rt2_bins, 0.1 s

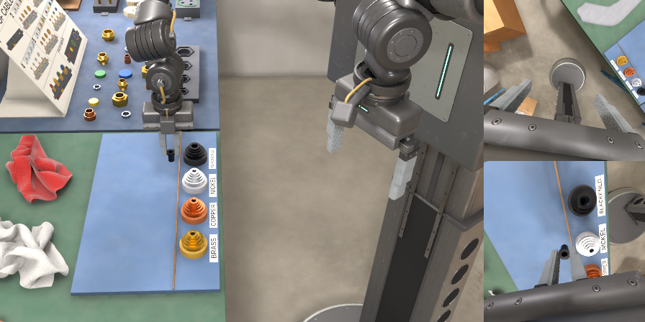R 344 -437 105, 0 0 -100, -83 55 0, 18. L 362 135 465, 0 0 -100, 0 -100 0, 110. Camera 895 547 1020, -47 -60 -65, -80 60 2

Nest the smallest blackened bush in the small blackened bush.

0 113 122 127 128 128 128 233 128 128 128 128 128 128 0
